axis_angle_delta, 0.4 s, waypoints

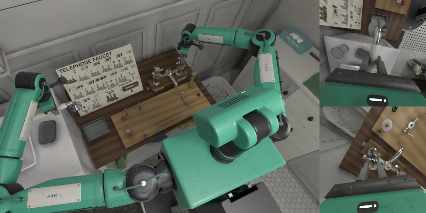R 704 -243 183, 0 0 -100, -81 59 0, 25. L 506 498 343, 0 0 -100, -99 -13 0, 23. Base. Camera -6 270 1141, 41 -23 -88, -38 -92 7

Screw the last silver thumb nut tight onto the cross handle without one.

right position: -0.1 0.1 -0.2; rotation: 0.35 0.94 0.02 0.8; gripper: 4.0
left position: 0.0 0.0 0.1; rotation: -0.98 -0.20 -0.01 0.1; gripper: 0.0
